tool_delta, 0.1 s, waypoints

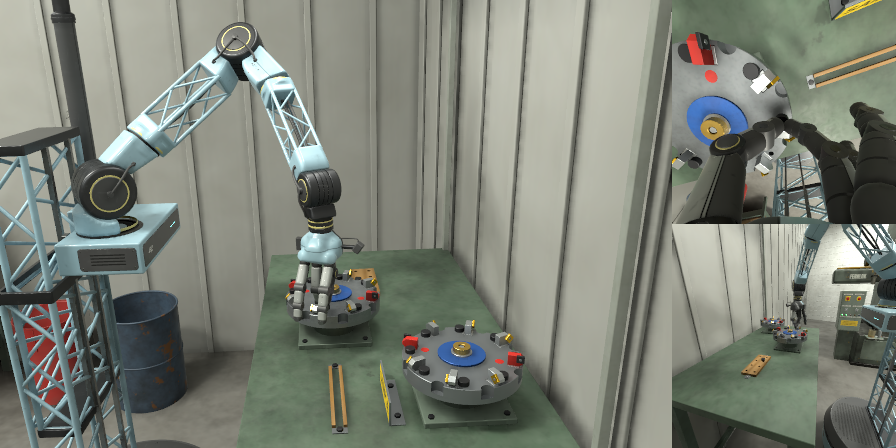R -44 593 1255, 1 100 1, -34 1 -94, 0, tips 0 -12 176, 30 95 176, 0 10 179, -30 95 176. Base. Camera 1595, -1 31 95, 100 3 0

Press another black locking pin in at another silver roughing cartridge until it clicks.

R499500508500499500500t500518491i500500500m500472485r500500500 B500500500
